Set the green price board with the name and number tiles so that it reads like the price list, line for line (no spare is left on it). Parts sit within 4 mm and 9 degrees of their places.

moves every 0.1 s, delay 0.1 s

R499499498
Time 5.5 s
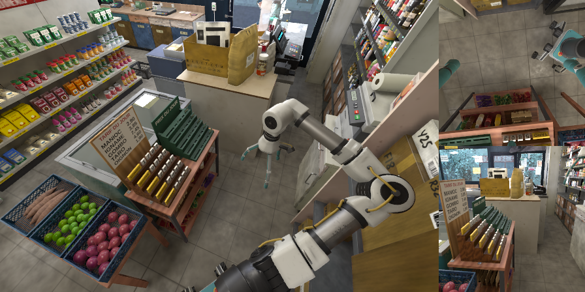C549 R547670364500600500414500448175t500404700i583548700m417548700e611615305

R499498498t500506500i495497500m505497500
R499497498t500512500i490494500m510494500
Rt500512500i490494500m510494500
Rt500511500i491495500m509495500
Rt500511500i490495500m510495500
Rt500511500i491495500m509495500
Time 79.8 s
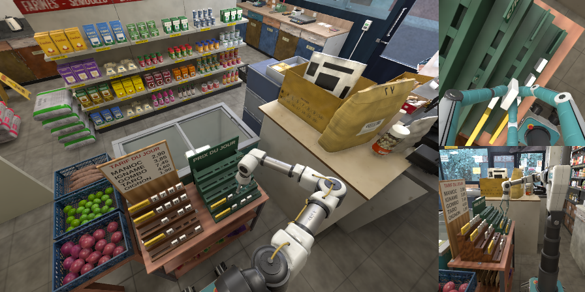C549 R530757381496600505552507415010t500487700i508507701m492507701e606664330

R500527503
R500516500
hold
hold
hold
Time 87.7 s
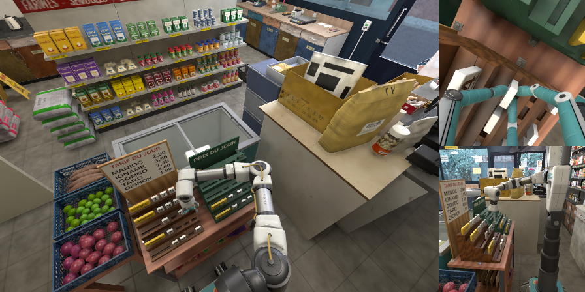C549 R454762353493599511551513415010t500487700i508506700m492506700e545677359

R506459501
R521455503e526475500
R537459508499500499500
R551471514
R560485520
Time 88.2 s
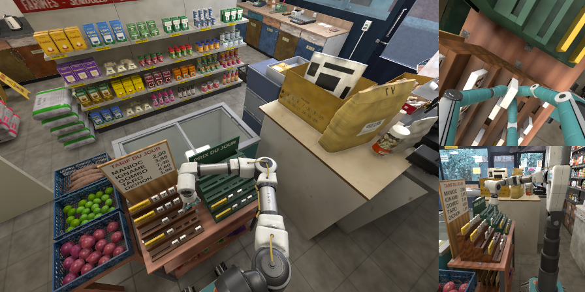C549 R459748354493599511551513415010t500487700i508506700m492506700e552670359

R563496523498500499500
R565502525
R566504526
R566505526499500498500
R565504526498500498500
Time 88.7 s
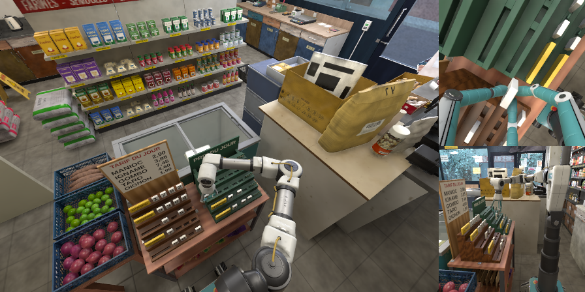C549 R483746364494599509551511415010t500487700i508506700m492506700e576667352

R565504526
R565504526
R566505525499500499500
R566504525499500499500
R566505526
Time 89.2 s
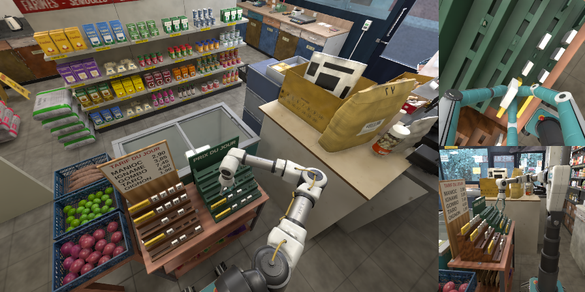C549 R509748374495600507551508414010t500487700i508506700m492506700e595665340

R565507526499500499500
R563510525499500499500
R554519524
R542527522
R528534516500500499500
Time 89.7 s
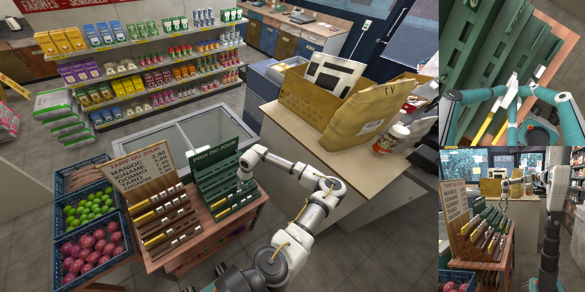C549 R534752385496600505551506414010t500487700i508506700m492506700e606663329

R516535510
R507531504
R502524501
R500516499e497500504
Re497499503
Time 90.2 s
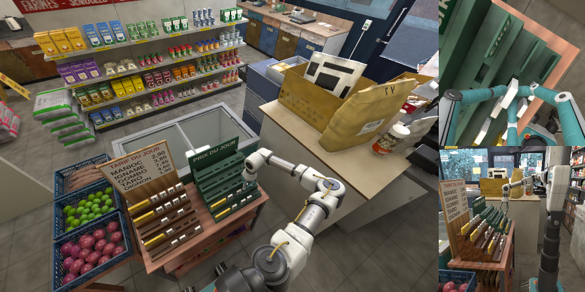C549 R541766390497600504551505414010t500487700i508506700m492506700e606665329

R499502499
hold
hold
hold
R500502498501500500500
R500505497502501501500
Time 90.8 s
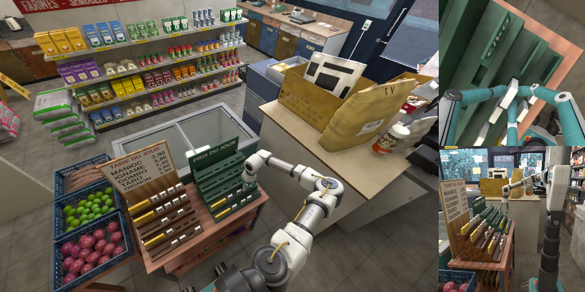C549 R541768390497600505551506414010t500487700i508506700m492506700e605665330

R500506497
R500505498
R500504498
R499504499
R499505499
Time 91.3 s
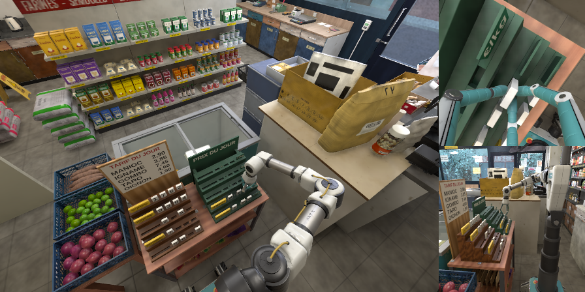C549 R541771390496600506550507414010t500487700i508506700m492506700e606665329

R499506499
R500507498
R500507498
hold
hold
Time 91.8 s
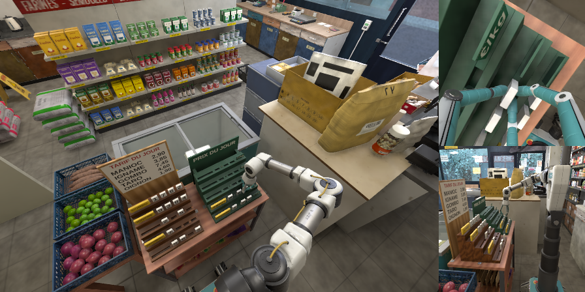C549 R541774390496600506550507414010t500487700i508506700m492506700e605666330

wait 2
Rt500501500i500499500m501499500
Rt500501500i500500501m500500501
Rt500499500i501500500m499500500
Rt500499499i501500499m499500499
Rt500498499i502500499m498500499
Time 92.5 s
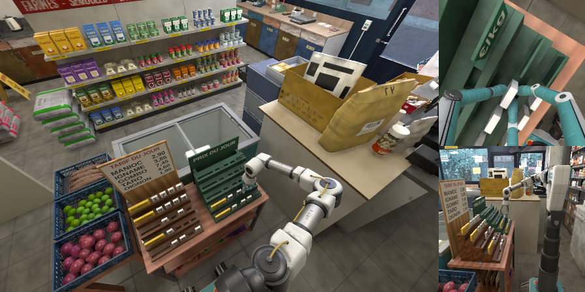C549 R541774390496600506550507414013t500485701i510507701m490507701e605666330

Rt500498500i502501500m498501500
Rt500493500i508504500m492504500
R499497498t500494500
R499488498t500498499i505502499m495502499
R498476498t500502500
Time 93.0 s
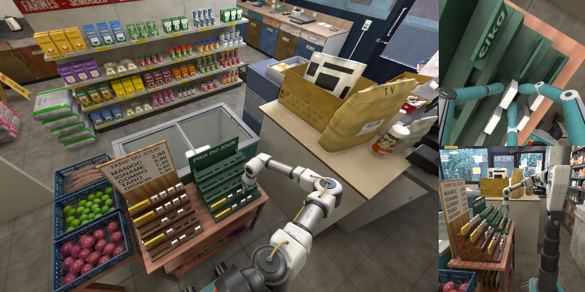C549 R541774390496600506550507414030t500477700i517511700m483511700e605666330

R490463493t500502500
R479455487
R463457481
R449465476
R437473476
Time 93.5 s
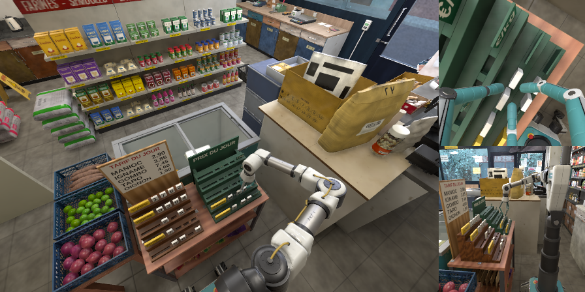C549 R534760386496600506550508414029t500479700i518511700m482511700e605664330

R431479477501499500500
R428481478e464505532
R428482479e460503533
R427482479e455502534
R427483479
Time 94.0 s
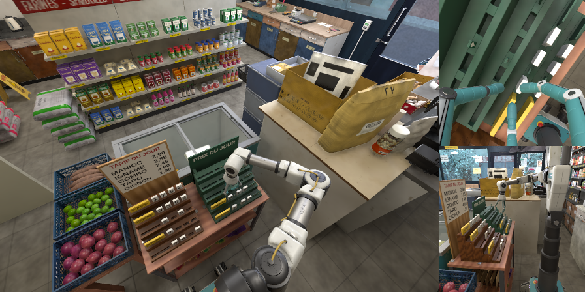C549 R510753379496600507551508414029t500479700i518511700m482511700e594666340

R427483479501500501500
R428482479
R428482479
R428482479
R427483479501500501500e437497521
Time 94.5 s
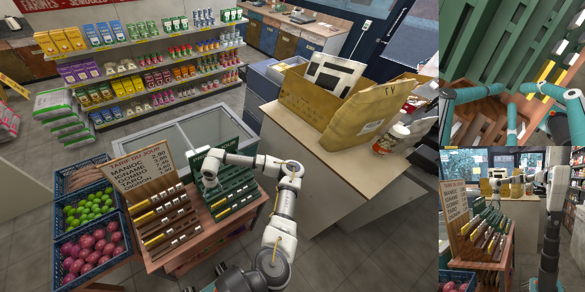C549 R479745370495600508551509414029t500479700i518511700m482511700e567667355

R427483479
R427483479
R428483478
R428482479501500501500
R428483478
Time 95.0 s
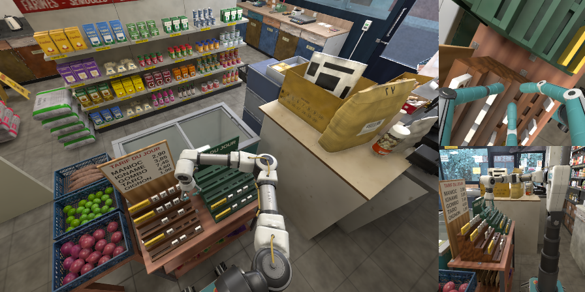C549 R451739363495599509551510414029t500479700i518511700m482511700e540665361

R428483479
R427483479501500501500
R427482479
R428483479502500501500
R428483479
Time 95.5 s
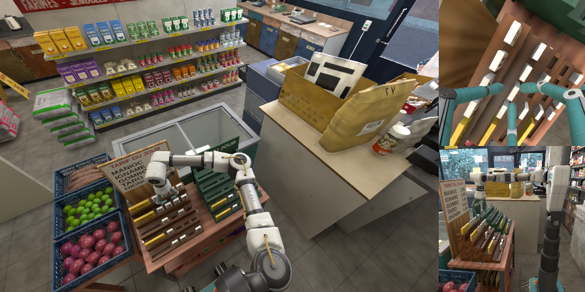C549 R422733355494599509551511414029t500479700i518511700m482511700e512663358

R428485481
R431491482
R437501483
R453515485501500501500
R470527489
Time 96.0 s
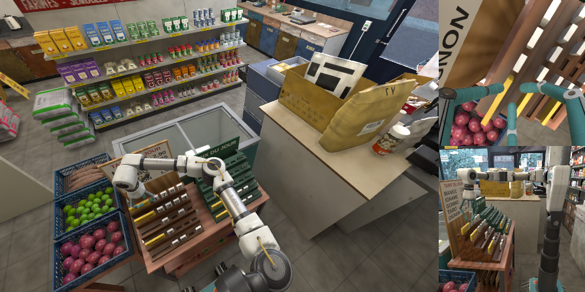C549 R398729349494599510551512415029t500479700i518511700m482511700e491661350

R485531493
R494529496
R498519498
R500510498
hold
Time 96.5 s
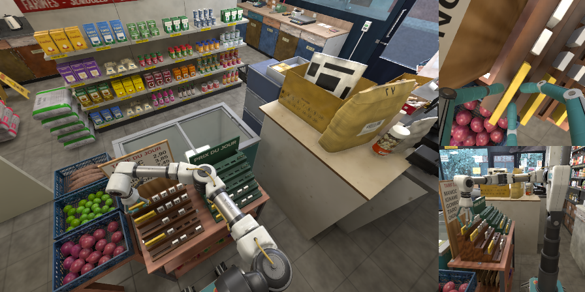C549 R391740347494599511551512415029t500479700i518511700m482511700e485666346

hold
hold
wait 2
Rt500510500i490494500m510494500
hold
Ri492495500m508495500
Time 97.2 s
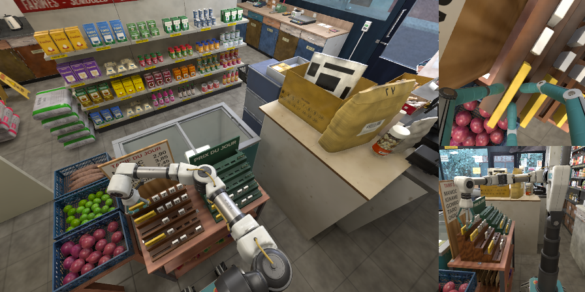C549 R391741347493599511551513415023t500482700i516509700m484509700e485666346

Rt500506499i493495499m508495499
Rt500510498i490492498m511492498
Rt500513496i487490496m513490496
Rt500515495i486489494m514489494
Rt500517494i487488494m512489494
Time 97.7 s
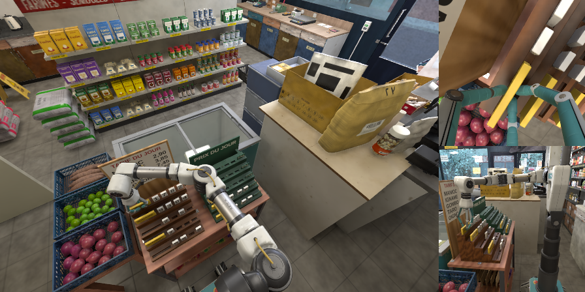C549 R391740347493599511551513415011t500486701i509506701m491506701e485666346

Rt500518493m510488494
hold
hold
hold
hold
hold
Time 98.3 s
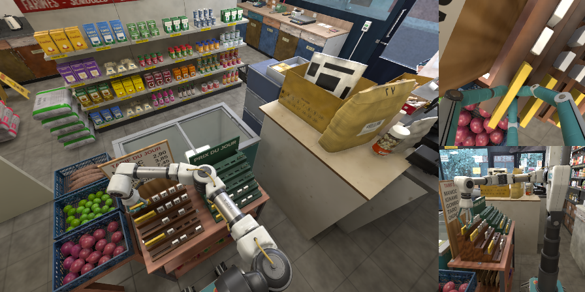C549 R391741347493599511551513415010t500487700i508506701m492506701e484666346

R500500499
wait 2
R500493499
R500484499
R500469498
R502455498
R507443496
R513437496
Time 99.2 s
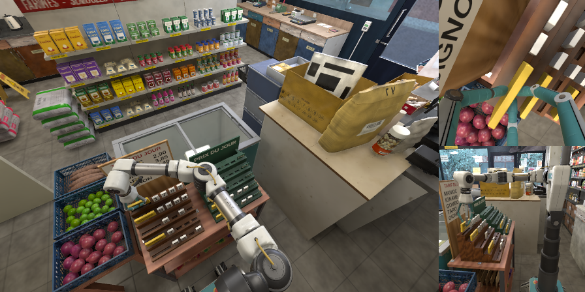C549 R392729347493599511551513415010t500487700i508507701m491506701e486660346

R525441501499500499500
R537450507
R550473514
R559494516499500499500
R565511517499500499500
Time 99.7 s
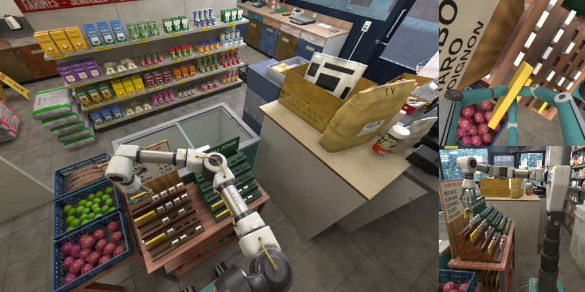C549 R406713350493599510551512415010t500487700i508507701m491506701e499653354

R566518517498500499500
R566521516
R566523516
R566523516499500498500
R566523516
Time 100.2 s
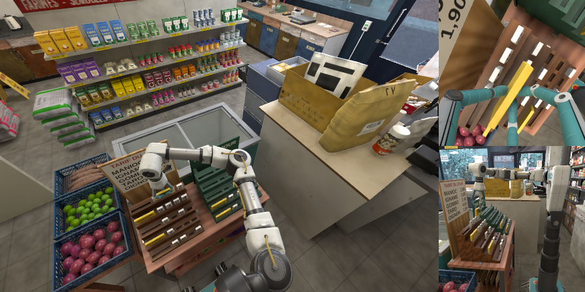C549 R430720357494599509551511414010t500487700i508507701m491506701e519657360

R566522516498500498500
R565522516
R566523517
R566522517499500499500
R566523517499500499500e565506488
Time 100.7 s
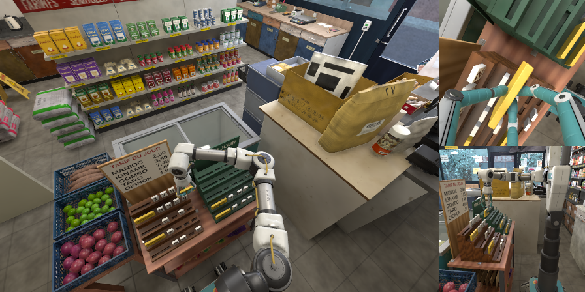C549 R455730364495600507551509414010t500487700i508507701m491506701e545663361

R566522516499500499500
R565523516499500499500
R563525516499500499500
R555529516499500499500
R545534516
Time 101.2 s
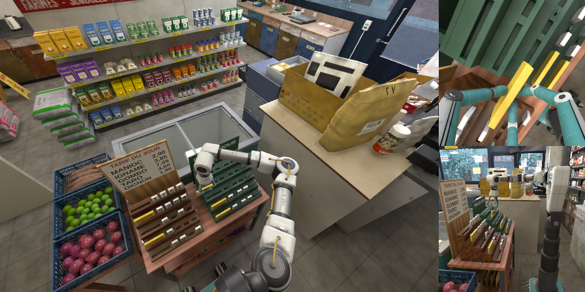C549 R481739371496600506551507414010t500487700i508507701m491506701e569665355

R531536513
R519536509
R509532504
R503526501
R501516499
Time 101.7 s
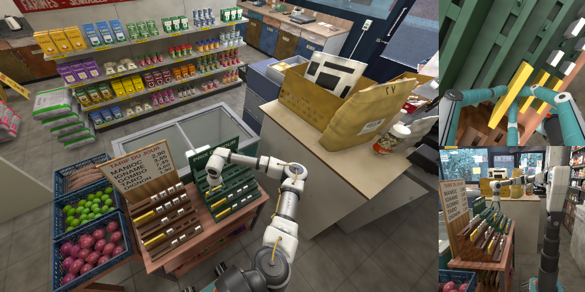C549 R491753375497600505551506414010t500487700i508507701m491506701e579669350

hold
hold
hold
hold
R499502499499499498500
R498505499499498497500
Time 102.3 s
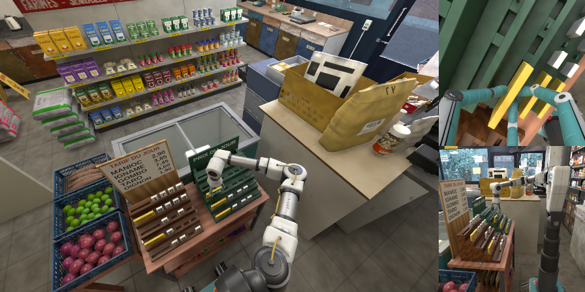C549 R491756375497600505551506414010t500487700i508507701m491506701e579670350

R498506499499498497500
R498505499
R499504499
R500504499
R500505499
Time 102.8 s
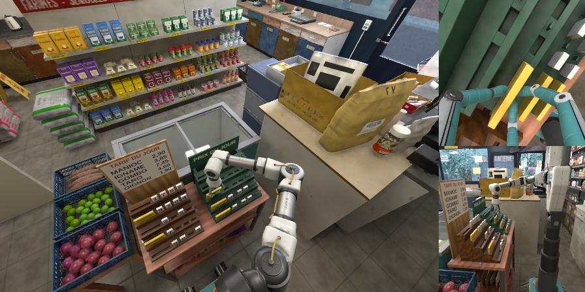C549 R491758376499600504553504415010t500487700i508507701m491506701e576671351

R500506498
R500507498
R500507498
hold
R499502499
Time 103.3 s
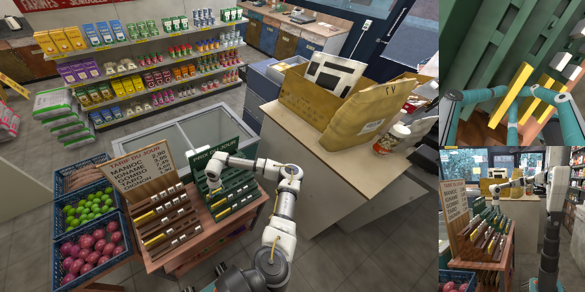C549 R491761376499600504553503415010t500487700i508507701m491506701e576673351

hold
hold
Rt500501500i499498499m501498499
Ri500499500m500499500
Rt500500499i501500500m499500500
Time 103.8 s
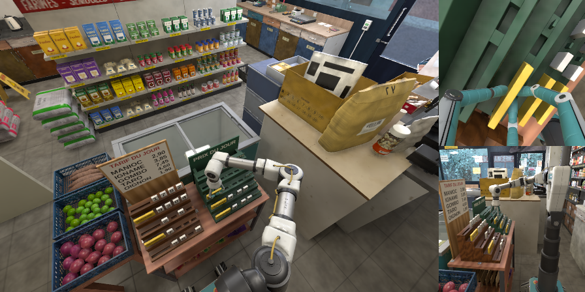C549 R491762376499600504553504415012t500486700i509507701m491507701e576673351

Rt500500499m499500500
Rt500499500i501500500m499500500
Rt500498500i502501500m498501500
Rt500495500i506503499m494503499
R500497498t500492500i510504499m491504499
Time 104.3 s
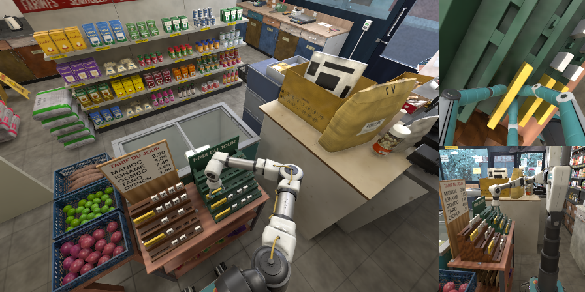C549 R491762376499600504553504415019t500483700i512509701m488509701e576673351

R500488498t500495500i507502499m494502499
R498476498i503500499
R491462494m500499500
R481454489500500500500t500501500i499499500
R464454485501500501500
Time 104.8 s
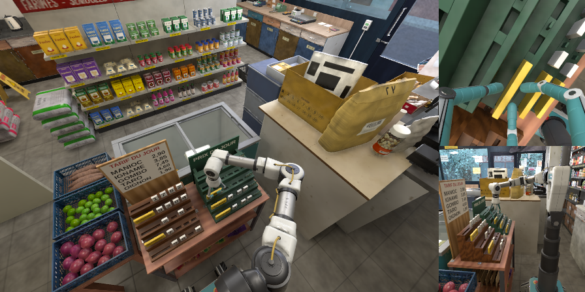C549 R489753374499600504553504415030t500478700i518511700m482511700e575670351

R449460484t500501500
R437468485502500501500t500501500e449491519
R431473487502501501500
R428475489502501502500
R428476489502501502500
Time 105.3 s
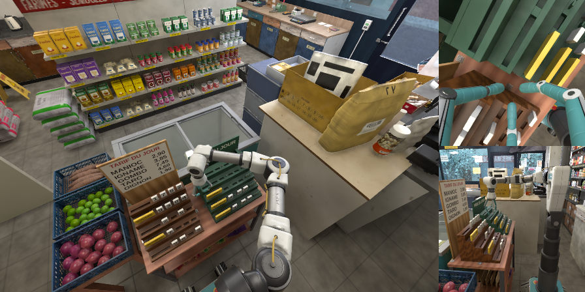C549 R466740370498600506552506415028t500480700i518510700m482510700e556667358

R428476489503501502500
R428476490503500502500
R428476490503500503500
R428478491
R431485491502501502500
